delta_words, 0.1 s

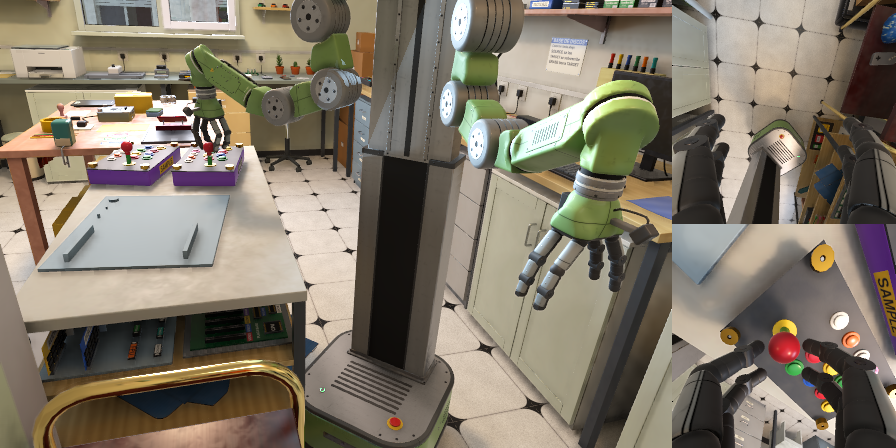R -378 378 1422, 4 100 6, -85 0 53, 42, tips 18 -29 147, 18 29 147, -18 29 147, -18 -29 147. L 365 355 588, 0 100 0, -93 0 -37, 126, tips 18 74 147, 18 -74 147, -18 -74 147, -18 74 147. Base. Camera 494, 1 41 91, 100 -3 0

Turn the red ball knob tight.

R left 9 up 1 away 3 ccw 29 close 1t500500500i500500500m500499500r500501500 L right 0 tipaway 0 B500500500
